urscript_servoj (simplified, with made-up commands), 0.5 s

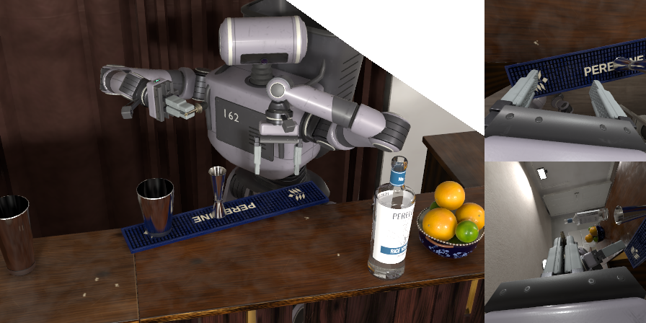R joints 107 25 -79 86 -24 28 42, 466 82 269, 8 100 1, 0 1 -100, 8. L joints 137 56 -95 122 -67 107 107, 335 262 106, 26 16 -95, 65 -76 5, 90. Torso joints 368. Camera 1550 1139 1061, -66 -54 -53, -63 78 -1
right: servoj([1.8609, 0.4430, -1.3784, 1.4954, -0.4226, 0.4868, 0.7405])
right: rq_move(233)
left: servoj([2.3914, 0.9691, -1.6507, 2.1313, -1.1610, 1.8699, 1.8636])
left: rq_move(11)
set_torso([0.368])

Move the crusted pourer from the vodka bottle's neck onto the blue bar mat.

right: rq_move(255)
left: servoj([2.2902, 0.8022, -1.6839, 2.0039, -0.9648, 1.7423, 2.2499])
left: rq_move(3)
